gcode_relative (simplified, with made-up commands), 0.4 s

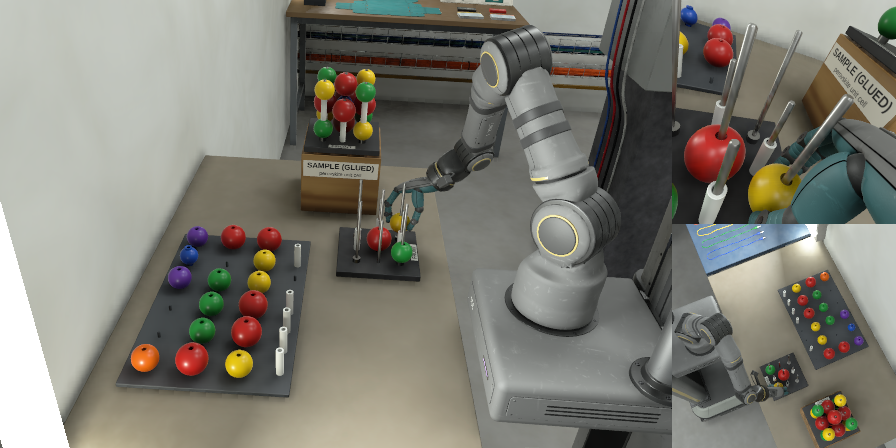R 293 -319 63, 19 29 -94, 83 -56 0, 37, tips 13 14 104, 18 64 105, 3 64 104. Base. Camera 396 811 747, 3 -85 -53, -100 -6 4

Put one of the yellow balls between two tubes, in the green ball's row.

G91 G1 X0.0 Y0.0 Z-4.1 A0.0 B0.0 C0.0 S22.6
